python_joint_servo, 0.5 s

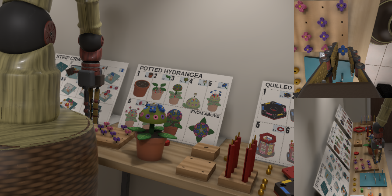R joints -39 15 31 110 -5 23 103, 393 283 87, 3 -2 -100, -86 -51 -1, 23. Torso joints 259. Base. Camera -255 -707 412, 67 72 -19, 74 -66 8
arm.servo_j([-0.683, 0.265, 0.550, 1.918, -0.092, 0.398, 1.800])
arm.gripper.move(0.023)
torso.move(0.259)
base.move(0.000, 0.000, 0.000)

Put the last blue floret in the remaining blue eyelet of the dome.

arm.servo_j([-0.665, -0.015, 0.579, 2.059, -0.619, 0.507, 2.128])
arm.gripper.move(0.021)
